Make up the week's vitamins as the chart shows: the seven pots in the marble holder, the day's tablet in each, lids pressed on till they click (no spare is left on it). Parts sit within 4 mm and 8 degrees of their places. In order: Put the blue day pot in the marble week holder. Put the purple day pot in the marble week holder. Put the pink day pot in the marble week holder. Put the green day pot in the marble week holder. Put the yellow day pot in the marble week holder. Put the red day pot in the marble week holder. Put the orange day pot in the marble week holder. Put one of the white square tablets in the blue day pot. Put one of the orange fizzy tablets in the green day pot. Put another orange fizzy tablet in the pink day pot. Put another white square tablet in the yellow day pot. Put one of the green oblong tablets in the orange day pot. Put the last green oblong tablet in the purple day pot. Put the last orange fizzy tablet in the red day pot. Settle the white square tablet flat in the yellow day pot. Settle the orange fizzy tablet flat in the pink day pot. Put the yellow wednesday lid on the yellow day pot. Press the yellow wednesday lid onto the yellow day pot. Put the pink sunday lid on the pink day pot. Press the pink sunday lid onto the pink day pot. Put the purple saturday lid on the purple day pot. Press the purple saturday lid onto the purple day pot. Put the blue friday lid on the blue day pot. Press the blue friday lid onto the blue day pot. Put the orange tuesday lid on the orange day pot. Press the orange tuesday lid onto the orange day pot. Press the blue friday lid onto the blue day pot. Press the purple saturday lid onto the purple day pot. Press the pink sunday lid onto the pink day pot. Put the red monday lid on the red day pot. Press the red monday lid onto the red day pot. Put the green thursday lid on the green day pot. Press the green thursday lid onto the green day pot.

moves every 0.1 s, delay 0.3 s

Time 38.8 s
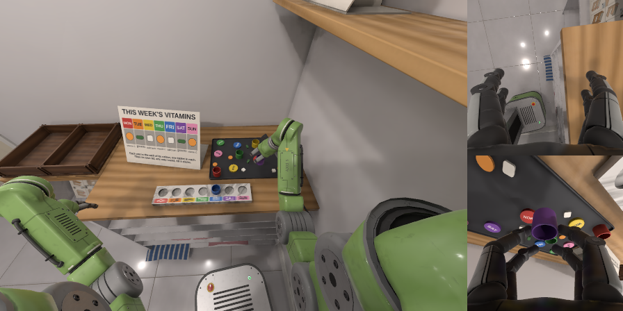C549 R528647370472590534424501435037t518473647i518526647m482519645r482481644e546631283 L360648291472596503510500599126t518574647i518426647m482426647r482574647e431621246

R461500464499476501500t500508498i500489498m500500501r500500501
R462502465500477501500t500507498i500490498m500503501r500497501
R464504467500478500500t500506498i500491498m500503501r500497501
R470506471499480500500t500505499i500492498m500504501r500496501
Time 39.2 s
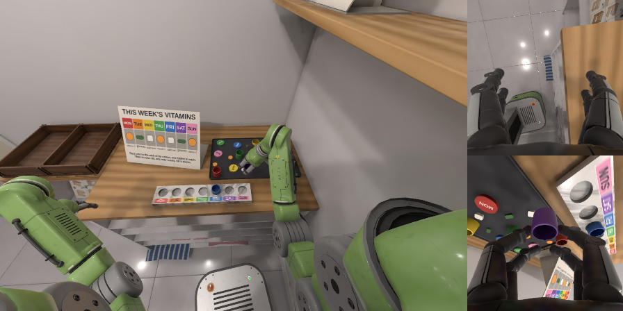C549 R514647358464590524446501416036t518474647i518526647m482515643r482485643e543631277 L360648291472596503510500599126t518574647i518426647m482426647r482574647e431621246

R476509476499483501500i500493498
R484509484500488501500t500506499i500491498m500501501r500499501
R492506491500494500500i500490498m500499500r500501500
R497502496t500507498m500498499
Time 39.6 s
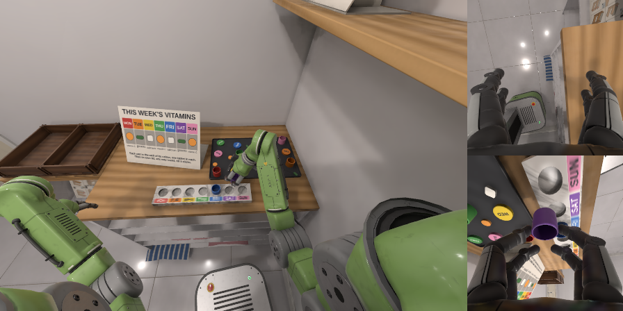C549 R496648342458590510479501402037t518474647i518527647m482518645r482482644e540631272 L360648291472596503510500599126t518574647i518426647m482426647r482574647e431621246

R499501498499499501500t500506498m500499499
R500500498i500492498m500501500r500499500
Rt500505499
Rt500506499
